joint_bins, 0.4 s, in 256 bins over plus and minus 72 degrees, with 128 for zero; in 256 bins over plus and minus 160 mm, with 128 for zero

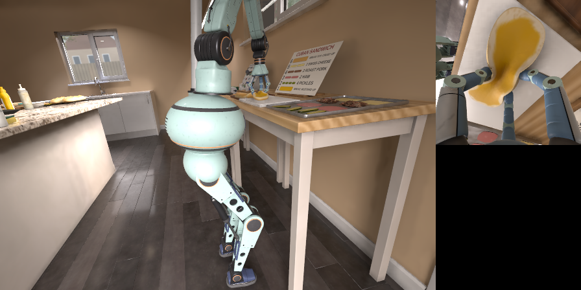R joints -43 20 123 -9 32 51, 282 274 932, 0 0 -100, 100 -1 0, 51, tips 0 -41 147, 25 15 147, -25 16 147. Torso joints 289. Base. Camera -184 -825 1028, 16 93 -32, 98 -20 -9

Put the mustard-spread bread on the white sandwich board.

128 132 128 127 124 129 84 128 128 128 128 128 128 128 128 128 128 128 128 128
